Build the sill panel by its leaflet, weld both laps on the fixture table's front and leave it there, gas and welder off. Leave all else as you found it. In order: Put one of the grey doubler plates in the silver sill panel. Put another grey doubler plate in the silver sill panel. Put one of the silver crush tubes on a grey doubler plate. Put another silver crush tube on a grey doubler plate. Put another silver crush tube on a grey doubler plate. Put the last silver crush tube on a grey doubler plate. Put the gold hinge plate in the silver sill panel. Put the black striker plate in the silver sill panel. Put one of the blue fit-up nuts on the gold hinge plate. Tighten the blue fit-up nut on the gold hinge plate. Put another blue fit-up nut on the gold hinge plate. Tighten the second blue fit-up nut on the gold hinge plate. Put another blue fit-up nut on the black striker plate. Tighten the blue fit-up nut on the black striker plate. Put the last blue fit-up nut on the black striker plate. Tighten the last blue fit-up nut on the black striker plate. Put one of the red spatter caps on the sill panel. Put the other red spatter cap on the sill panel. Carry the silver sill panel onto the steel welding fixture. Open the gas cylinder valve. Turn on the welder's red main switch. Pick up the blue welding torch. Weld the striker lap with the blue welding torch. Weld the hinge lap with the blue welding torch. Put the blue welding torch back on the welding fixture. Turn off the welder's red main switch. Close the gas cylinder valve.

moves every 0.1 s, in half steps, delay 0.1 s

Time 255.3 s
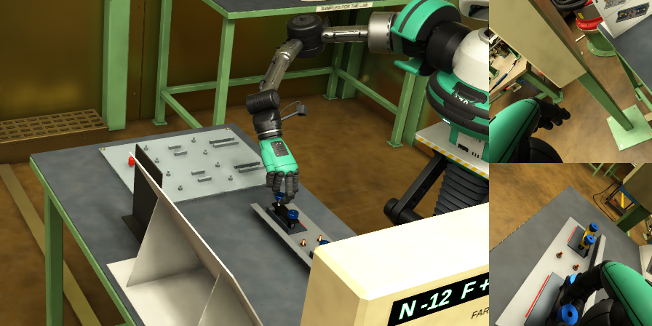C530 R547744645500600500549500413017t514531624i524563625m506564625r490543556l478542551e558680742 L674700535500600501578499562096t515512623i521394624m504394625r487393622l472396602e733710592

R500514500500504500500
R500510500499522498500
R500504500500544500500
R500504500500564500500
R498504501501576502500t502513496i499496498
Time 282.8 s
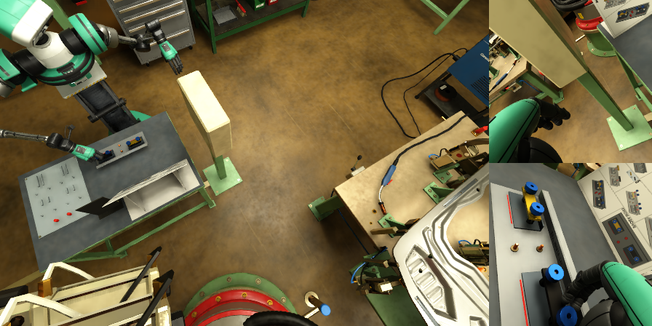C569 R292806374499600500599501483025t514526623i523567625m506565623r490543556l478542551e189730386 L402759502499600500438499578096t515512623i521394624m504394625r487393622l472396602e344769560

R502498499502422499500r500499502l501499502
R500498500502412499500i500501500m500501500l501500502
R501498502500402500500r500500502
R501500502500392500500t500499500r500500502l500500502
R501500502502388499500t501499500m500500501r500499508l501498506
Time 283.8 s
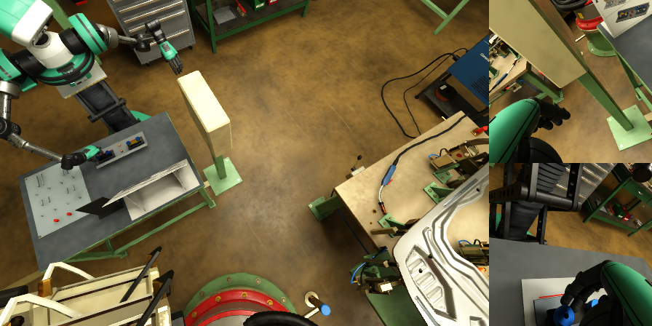C569 R293805374501600501510499600024t515525624i523565625m506564625r490540566l479539559e222737382 L402759502499600500438499578096t515512623i521394624m504394625r487393622l472396602e344769560

R497500499499524503500t500501500i501500500m500499500r500499500l500501500
R497500499499568503500t500501500i500501500e437496494
R498500501498598501500t501506499i500499500m500498499r500500499l500500499
R496500500500616500500t501512497i499496499m500495498r500500497l500500497e389486499
R496498502500618500500t502514497i499494499m500495498l501500497
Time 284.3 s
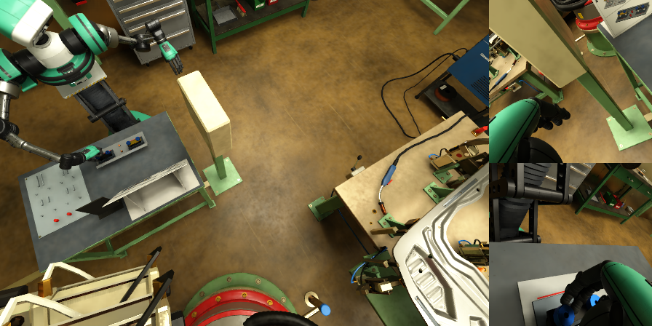C569 R293806374500600499536501593022t515527624i524565625m506562625r490540566l479540559e215737382 L402759502499600500438499578096t515512623i521394624m504394625r487393622l472396602e344769560

R499498503500612500500i499494498m500494498r500500497
R499498503500606500500t503512497i499493498r500500497l501501498
R499498503499598498500t504513497m500494498l500500498
R499498503499588498500r500500497l500500498
R500500504501580497500l500500498
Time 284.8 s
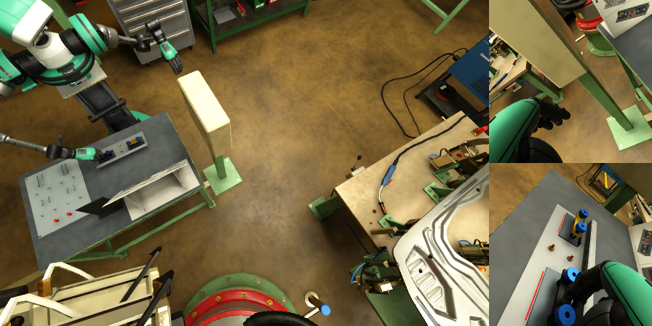C569 R292806373499600500597502526017t513530624i523563625m506560624r490540561l479540555e193732385 L402759502499600500438499578096t515512623i521394624m504394625r487393622l472396602e344769560

R501500506501578497500r500501497l500501498e478506509
R501500506499580498500e483530511
R502498506500582500500e494548511
R502498504500592500500t506513497m499493498r500501499l500501498
R502498504499606498500
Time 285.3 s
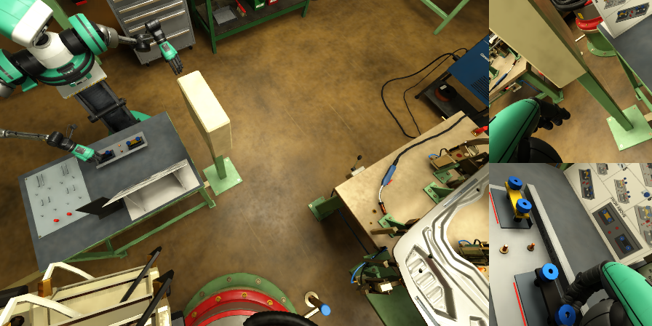C569 R292806374499600501591501459017t512530624i523563625m506560625r490540558l478541552e188736387 L402759501499600500438499578096t515512623i521394624m504394625r487393622l472396602e344769560

R504498505497614499500
R504498505498618501500t505512497m500494498r500501499
R504498505498604501500t505511497i500495499m500495498
R506498504498580501500t505510497r499501499e573530497
R506498504498550501500m500496498r499501499
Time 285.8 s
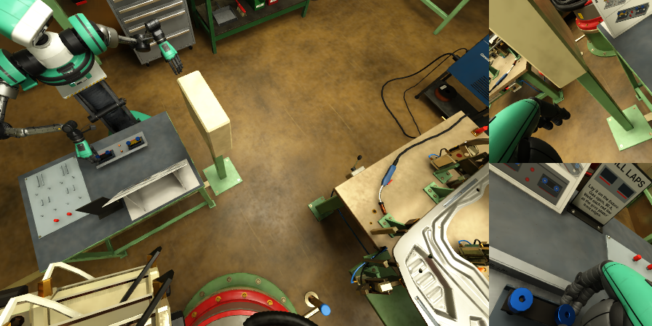C569 R292806374500600501522501402017t513530624i523563625m506560625r490542556l478542551e202747386 L402759502499600500438499578096t515512623i521394624m504394625r487393622l472396602e344769560

Rt505508498i499496499
hold
Rt505510497i499495498m500494497
Rm500493497
R505498502499504498500t505511497i499494498
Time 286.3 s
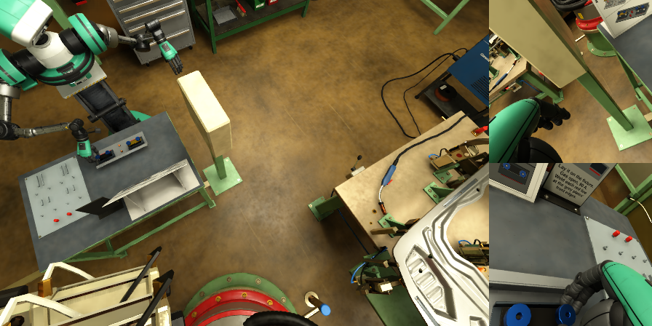C569 R292806374500600500500500400017t514530624i524563625m506561625r490543556l478542551e208749386 L402759502499600500438499578096t515512623i521394624m504394625r487393622l472396602e344769560

R505498502499516498500t505512497m500493497
R505498502500530500500
R505498502500536500500
R505498502500534500500m500492497
R505498502499522498500
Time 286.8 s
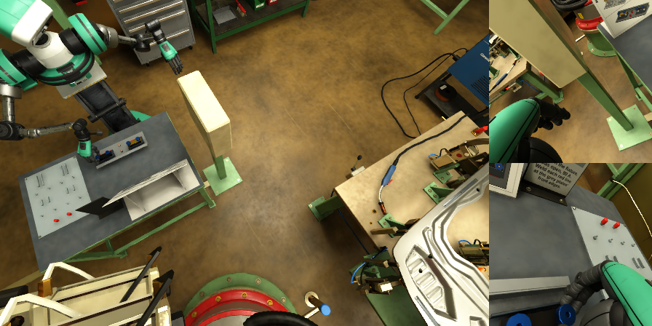C569 R292806374500600500480500402017t514530624i524563625m506561625r490543556l478542551e212751387 L402759502499600500438499578096t515512623i521394624m504394625r487393622l472396602e344769560

hold
hold
R504498500500482500500t505509498i499495499m499494498e489488494
R504498500500460500500t502503499i500498499m500498499
R504498500499434498500t500499500i500501500m500501500
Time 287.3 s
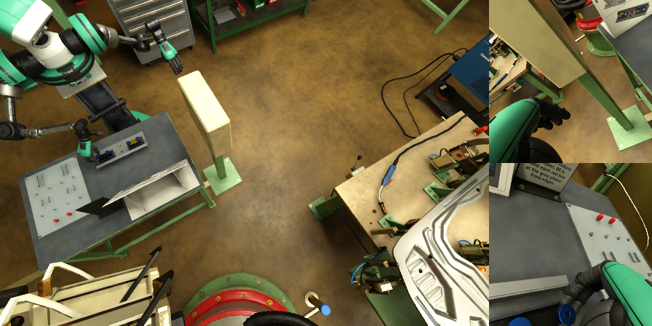C569 R292806374500600500481500402017t514530624i524563625m506561625r490543556l478542551e214751387 L402759502499600500438499578096t515512623i521394624m504394625r487393622l472396602e344769560

R504498500499416498500t499499500i500501500m501502500
R503498501499406498500t499499500i500502500m500502500e422460501
R503498501500404500500t499498500i500503500m500501500
R500498500500404500500t499497500m500502500
R498498501499406498500t501500501i500499501m501500500r500498510l501497509
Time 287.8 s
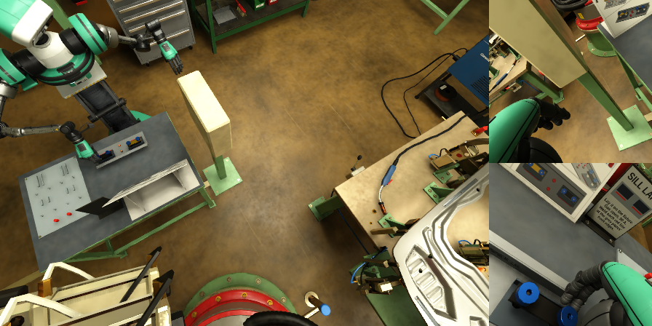C569 R293806374499600500552501415024t514526624i524566625m506565625r490543556l478542551e198743386 L402759502499600500438499578096t515512623i521394624m504394625r487393622l472396602e344769560

R497498499501424497500i500497501m500499500
R499498498501450497500t501501500i500496500m500499500
R499500498501492497500t501506499i500498499m499497499
R500500500500532500500t501512497i499496498m500494498r500500499l500501499
R501500502500568500500t501516495i499495498m500492497r500500497l501500497e532518493
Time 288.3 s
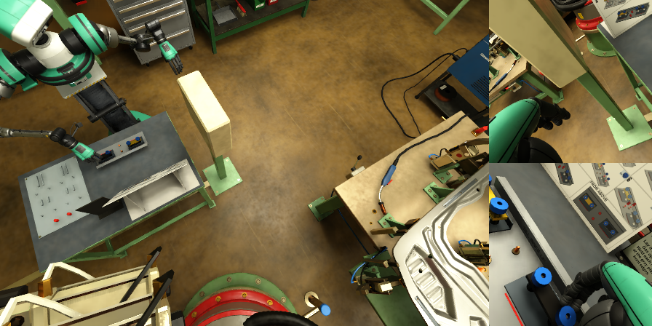C569 R292806374500600500582500442021t515528624i524563625m506563625r490541566l479539559e189739388 L402759502499600500438499578096t515512623i521394624m504394625r487393622l472396602e344769560

R501500502500590500500t502514497l501500497
R502498499500602500500t504514496m499492497r500500497l501501497
R502498499500602500500t505513497r500500497l501501497e581538492
R500498500498584501500
R500498500498560501500t506513497i499495499r500501497l500500498
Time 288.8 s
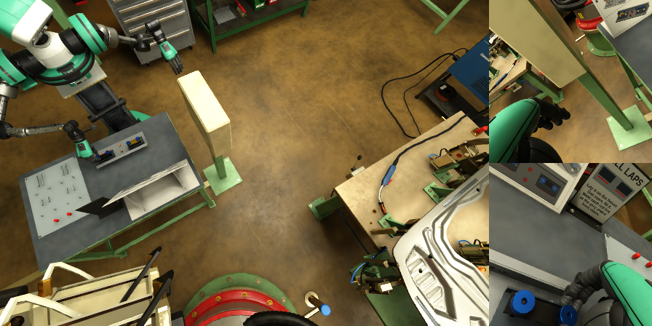C569 R293806374501600501519501402017t512530624i524562624m506563625r490541561l479540555e201746386 L402759502499600500438499578096t515512623i521394624m504394625r487393622l472396602e344769560

R500498500499532503500
Rt507513497m500492497r500501497l500500498
hold
hold
R503500501500516500500t508511497m500494498r500501498l500501499
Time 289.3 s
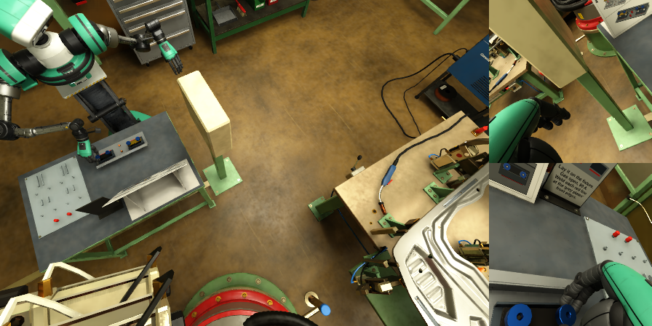C569 R292806374500600500500500400017t512530624i524563625m506562625r490542557l479540552e208749386 L402759502499600500438499578096t515512623i521394624m504394625r487393622l472396602e344769560

R503498501500532500500t508510497i499495498
R503498501500538500500m500495498r500501499
R503500501500536500500i499496499l500501500
R503500501500524500500t509512497i499495499m499493497
Rt509513497
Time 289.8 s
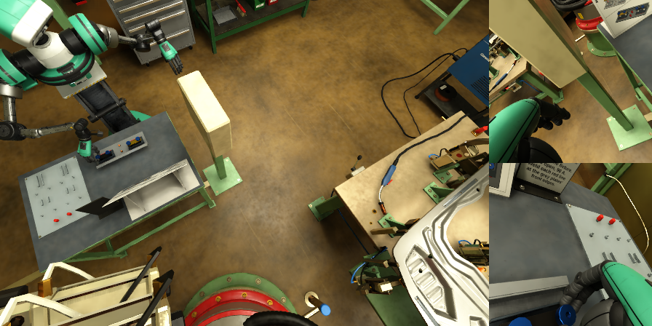C569 R292806374500600500475500403018t512530624i524563625m506563625r490543556l478541551e214752387 L402759502499600500438499578096t515512623i521394624m504394625r487393622l472396602e344769560

Rt510513496i498494498m499492497
hold
hold
Rt505507499i500497499m500496499
Rt499500500i501500500m500501500
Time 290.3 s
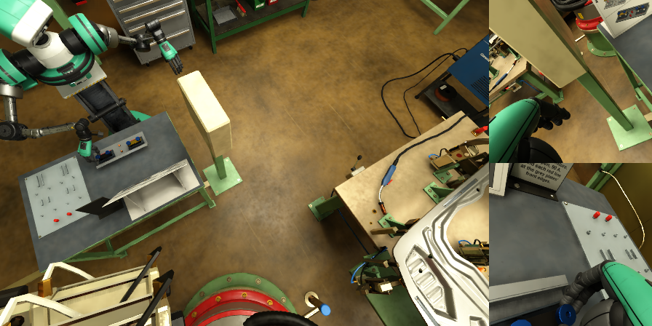C569 R292806374499600500474500404017t513530624i523563625m505562625r490543556l478542551e215752387 L402759502499600500438499578096t515512623i521394624m504394625r487393622l472396602e344769560

Rt500499500i500501500m500501500
Rt500499500i500502500m500502500
Rt501498500i500502500m500502500
Rt501497500i500503500m500502500
Rt502496500i500504500m500505499r500500503l501498502
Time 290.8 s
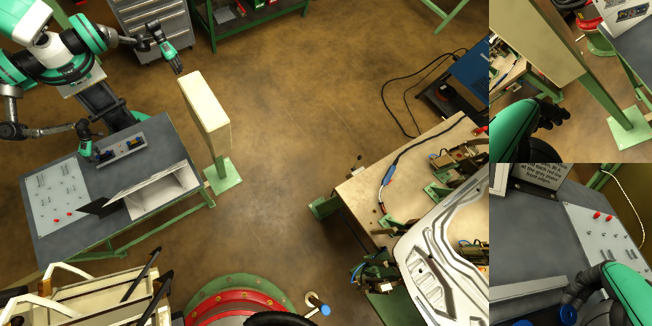C569 R293806374500600500473500404023t512528624i524565625m505566625r490543556l478542551e215752387 L402759502499600500438499578096t515512623i521394624m504394625r487393622l472396602e344769560

Rr500499504l501497503
Rt502498500m501503500r500498507l500499504
Rl500499503
R500490500r500501503
R499472498500498500500r500500502l500500502e497484493
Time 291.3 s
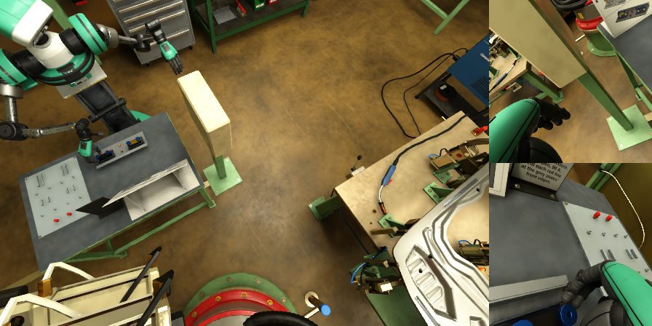C569 R293806374500600500473500404031t514524624i524569625m506570625r490541563l478539556e215752387 L402759502499600500438499578096t515512623i521394624m504394625r487393622l472396602e344769560

R495456483500490500500t501501500i500501500r500499503l501500504e485472489
R487452453500482500500t501506499i499499500m500497499r500499501l501500502e462464488
R477462421500476500500t500501500i500501500m500499500r500500501l500500502e446462490
R470480398500476500500t500505499i500498500m500498499r500500499l500501500e441466495
R468494388500476500500t500499501i500499501m500499501r500500501l500500501e445472497
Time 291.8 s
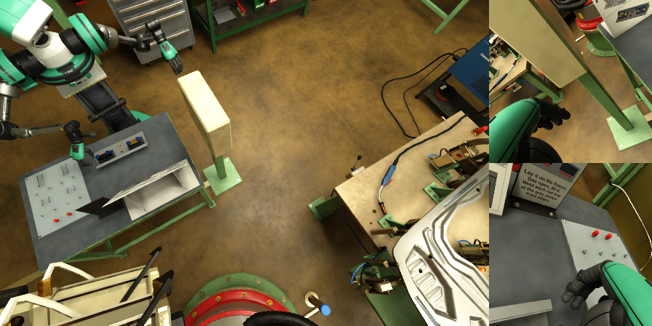C569 R290796363500600500486500401027t515527624i524569625m506569625r490540566l479539559e209746385 L402759502499600500438499578096t515512623i521394624m504394625r487393622l472396602e344769560

R468498383499478498500t500501500i500499500m500499500
R468500383499478498500t501507499i500497499m500496499r500500498l500500498
R466500384499478498500t500498500i500499500m500500501r499500500l501500500
R466500384500478500500i500501501m500501501r500500501l500500501
R466500384499478498500
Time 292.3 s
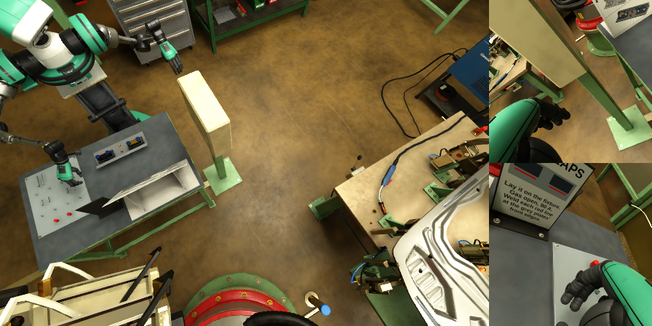C569 R281796334500600500506501400023t515529624i524567625m506567625r490540565l479539559e199740385 L402759502499600500438499578096t515512623i521394624m504394625r487393622l472396602e344769560

R468500383499478498500
R468500383497478499500e513490495
R469502385497478499500
R469508387497478499500
R470518400499480498500
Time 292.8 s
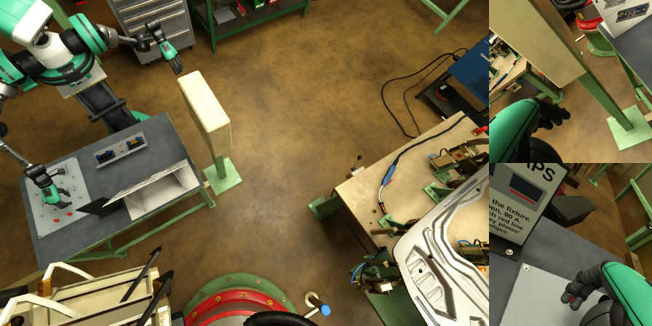C569 R273796305500600501525501403027t515526624i524568626m506568626r490540566l478539560e201738384 L402759502499600500438499578096t515512623i521394624m504394625r487393622l472396602e344769560

R477526421499486498500
R487524449497492499500
R495514478
R500504496
hold
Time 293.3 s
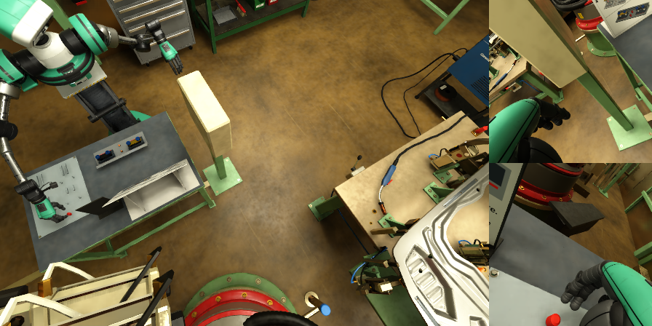C569 R269801291500600500533500406027t515526624i524568626m506568626r490540566l478539560e212740383 L402759502499600500438499578096t515512623i521394624m504394625r487393622l472396602e344769560

R501500502500500500500
hold
R500500500
R500502500
R499512498
R499526498
R499532498
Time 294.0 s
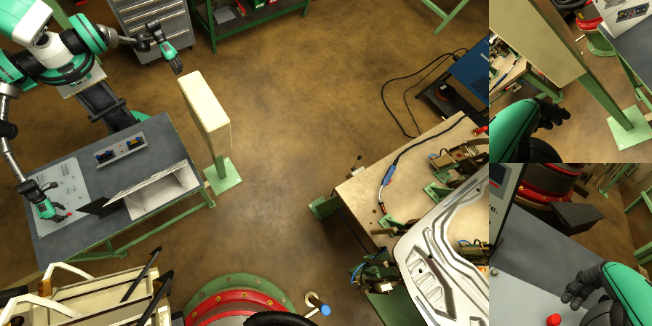C569 R269802291500600500533500406027t515526624i524568626m506568626r490540566l478539560e213741383 L402759502499600500438499578096t515512623i521394624m504394625r487393622l472396602e344769560

R500530500t500502501i500496500m500497500
R500528500t500501500i500497499m500498499
R500524500t500506499i500495499m500496499r500500498l501500498
R500514500t500501500i500499500m500499500r500500499l501500500
Rt500504500i500498500m500498500l500500499
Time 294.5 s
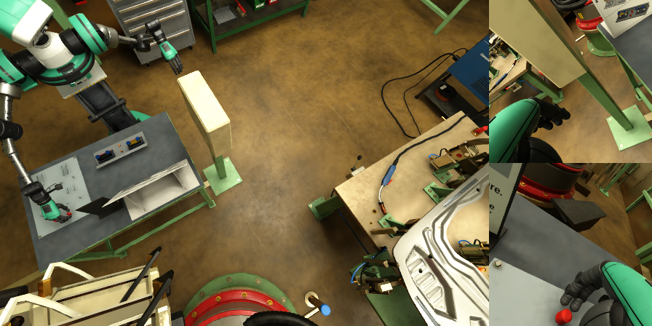C569 R269809291500600500533500406022t515528624i524564625m506565625r490540566l479539559e216743384 L402759502499600500438499578096t515512623i521394624m504394625r487393622l472396602e344769560

Rt500500501i500501500m500500501r500500501l500500501
R500500500t500502500i500498500m500499500
Rt500506498i500496499m500496499r500500498l500500499
Rt500505500i500496500m500495500r499500500l501500500
Ri500496500m500496500r500500501l500500501
Rt500496501m500496501r500500501l500500501
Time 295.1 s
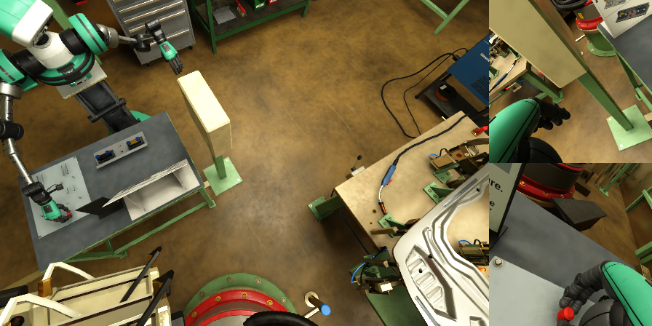C569 R269810291500600500533500406011t515534623i524560625m506561625r490540565l479539559e216744384 L402759502499600500438499578096t515512623i521394624m504394625r487393622l472396602e344769560

Ri500496500m500501500
Ri500496500
Ri500496500
Ri500495500
Rt500505499i499499499m500497499
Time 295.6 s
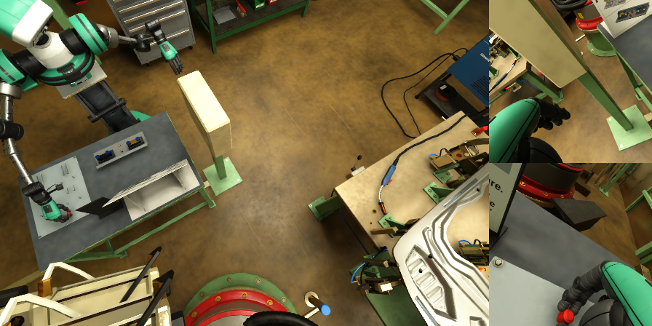C569 R269810291500600500533500406013t515530624i524556625m506561625r490540566l479539560e216744384 L402759502499600500438499578096t515512623i521394624m504394625r487393622l472396602e344769560

Rt501510497i499498498m500495498r500500498l500500498
Rt501512497i499496498m500494498r500500497l501500497
Rt501506499i499497499m500497499r500500497
Rt500505499i499496499r500500497l501501497
Rr500500497
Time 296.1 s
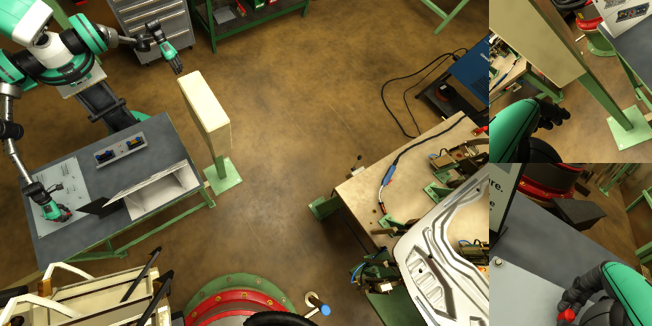C569 R269810291500600500533500406008t515534624i524555625m507558625r490540563l479539557e216744384 L402759502499600500438499578096t515512623i521394624m504394625r487393622l472396602e344769560

Rr500500497l500500498
Rr500500497l500500498
hold
R500490500r500501498l500501498
R500474500500498500500
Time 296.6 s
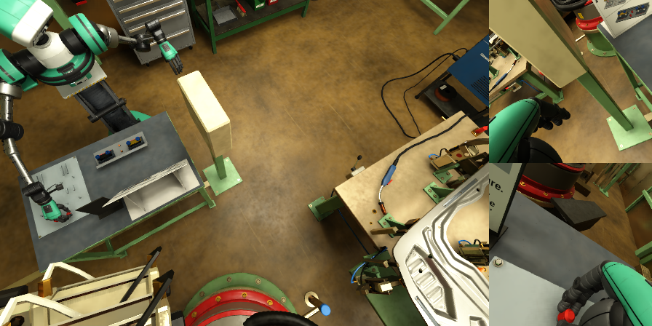C569 R269810291500600500533500406008t515534624i524555625m507558625r490540559l479540554e216744384 L402759502499600500438499578096t515512623i521394624m504394625r487393622l472396602e344769560

R502452506500490500500
R507436517500478500500i499497499r499501499l500501499
R520440542500468500500e449476498
R536458569500464500500
R548478593502462499500t501507498m499496499r500501499
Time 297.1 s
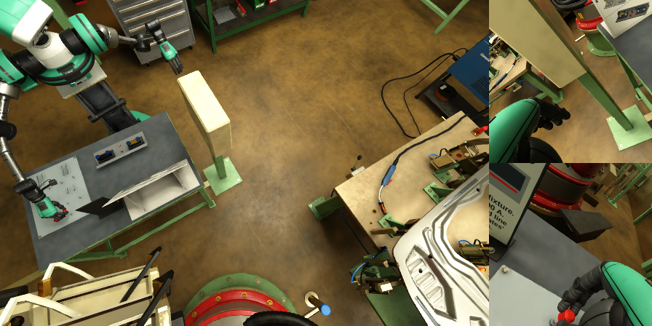C569 R271799294500600499545499411008t515534624i523555625m507558625r490542557l478541552e209740383 L402759502499600500438499578096t515512623i521394624m504394625r487393622l472396602e344769560

R552494602502464499500t501509497i499495498m499496498l500500499
R555498605502464499500r500501499
R556502607503466501500t501510497i499494498m500495498
R556500607502466499500
R556500607502466499500e486500504
